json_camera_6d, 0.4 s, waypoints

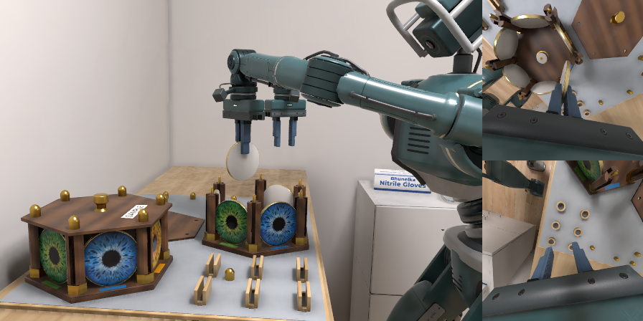R 124 -52 1343, -1 99 16, -91 6 -41, 36. L 5 -29 1157, 0 99 16, -59 -13 79, 6. Base. Camera 373, 1 -99 -17
{"right": {"position": [0.124, -0.052, 1.343], "rotation": [0.411, 0.150, -0.899, -0.912, 0.059, -0.407], "gripper": 0.036}, "left": {"position": [0.005, -0.029, 1.157], "rotation": [-0.804, 0.090, -0.588, -0.594, -0.130, 0.794], "gripper": 0.006}, "base": [0.000, 0.000, 0.000]}

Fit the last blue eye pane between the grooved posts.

{"right": {"position": [0.124, -0.053, 1.343], "rotation": [0.411, 0.150, -0.899, -0.912, 0.059, -0.407], "gripper": 0.036}, "left": {"position": [-0.002, -0.013, 1.175], "rotation": [-0.910, 0.060, -0.410, -0.414, -0.154, 0.897], "gripper": 0.000}, "base": [0.000, 0.000, 0.000]}
